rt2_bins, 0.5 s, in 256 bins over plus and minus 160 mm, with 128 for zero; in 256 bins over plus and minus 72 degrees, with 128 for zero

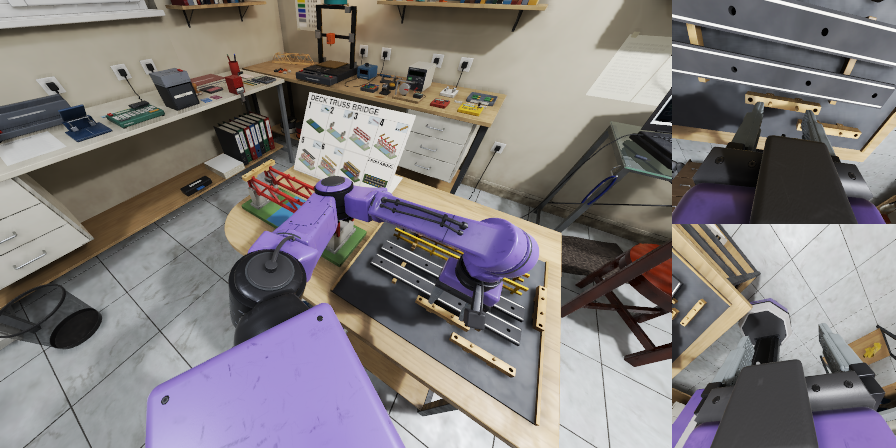R 398 -257 242, 0 0 -100, -1 -100 0, 94. L 405 137 64, 0 0 -100, 45 -89 0, 56. Head 62 47. Camera 87 70 548, 32 60 -73, 88 -47 0

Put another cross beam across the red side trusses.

0 128 128 128 128 128 128 0 129 129 119 128 128 129 84 128 128
